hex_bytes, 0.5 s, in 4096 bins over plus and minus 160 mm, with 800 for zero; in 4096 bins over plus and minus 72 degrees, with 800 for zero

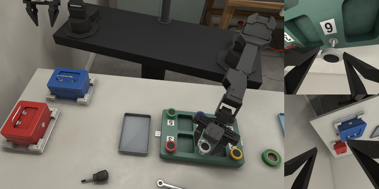R -413 515 795, -3 84 -55, 99 -5 -15, 66. L 228 672 300, -26 89 -37, 81 0 -59, 52. Camera 748, 2 78 62, 100 -2 0

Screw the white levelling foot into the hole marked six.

8008008008008008000007A580784C7AD68176F575
